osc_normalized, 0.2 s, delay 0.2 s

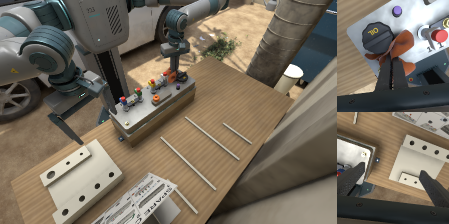R 565 -323 1054, 0 1 -100, 19 -98 -1, 128. L 465 138 949, 1 -1 -100, -35 -94 1, 3. Base. Camera 918 -356 1482, -43 43 -79, 70 72 1

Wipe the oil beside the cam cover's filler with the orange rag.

[0.000, 0.000, 0.000, 0.000, 0.000, 0.000, -1.00, 0.009, -0.102, 0.000, 0.000, 0.000, 0.000, 0.92, 0.000, 0.000, 0.000]
